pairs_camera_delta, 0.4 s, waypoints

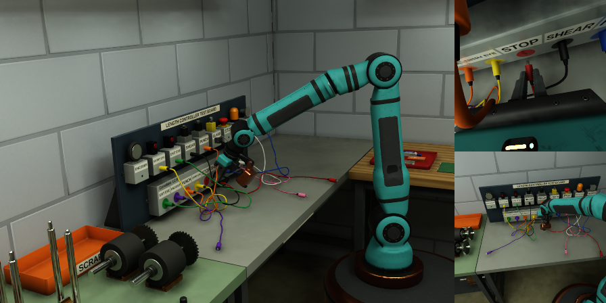R -40 111 2006, -43 79 43, 49 -19 85, 13. Camera 668, -5 -97 -25

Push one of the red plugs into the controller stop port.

position x=-13 y=-1 z=+7 rotation rx=+0.0 ry=-0.5 rz=-0.2 grip=-13
